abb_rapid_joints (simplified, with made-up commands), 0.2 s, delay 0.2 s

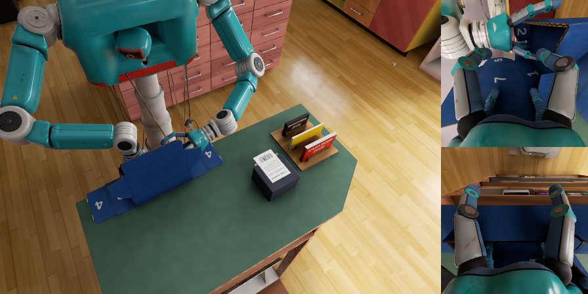R joints 58 40 -76 102 65 -79 24, 404 -152 11, 3 0 -100, 65 76 2, 126, tips 0 -73 123, 72 0 123, 0 73 123, -73 0 123. L joints 32 25 -46 88 106 -38 -28, 439 -32 103, 10 -97 -23, -68 10 -72, 93, tips 0 53 123, 54 0 123, 0 -54 123, -53 0 124. Torso joints 560. Base. Camera 1003 -132 918, -53 26 -81, 43 90 1
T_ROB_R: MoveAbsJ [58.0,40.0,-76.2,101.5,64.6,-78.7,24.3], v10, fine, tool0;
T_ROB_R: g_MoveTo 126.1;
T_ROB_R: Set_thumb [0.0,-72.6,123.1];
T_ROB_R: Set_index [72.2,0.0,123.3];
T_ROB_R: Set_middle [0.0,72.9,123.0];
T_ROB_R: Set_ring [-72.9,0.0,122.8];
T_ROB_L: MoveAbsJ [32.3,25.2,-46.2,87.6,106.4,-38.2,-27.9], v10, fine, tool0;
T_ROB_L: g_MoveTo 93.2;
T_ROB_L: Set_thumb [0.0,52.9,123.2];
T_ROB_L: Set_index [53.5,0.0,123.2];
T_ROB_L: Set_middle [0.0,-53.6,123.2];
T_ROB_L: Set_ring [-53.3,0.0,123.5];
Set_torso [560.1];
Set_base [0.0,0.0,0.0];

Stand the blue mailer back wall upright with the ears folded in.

T_ROB_R: MoveAbsJ [58.4,40.4,-75.8,101.8,66.7,-80.0,23.9], v20, fine, tool0;
T_ROB_R: g_MoveTo 123.8;
T_ROB_R: Set_thumb [0.0,-73.1,123.3];
T_ROB_R: Set_index [72.3,0.0,123.3];
T_ROB_R: Set_middle [0.0,64.7,126.3];
T_ROB_R: Set_ring [-67.9,0.0,125.8];
T_ROB_L: MoveAbsJ [31.7,23.8,-45.9,85.1,108.1,-39.8,-29.5], v50, fine, tool0;
T_ROB_L: g_MoveTo 96.2;
T_ROB_L: Set_thumb [0.0,55.1,123.0];
T_ROB_L: Set_index [53.3,0.0,123.3];
T_ROB_L: Set_middle [0.0,-54.1,123.1];
T_ROB_L: Set_ring [-66.9,0.0,120.5];
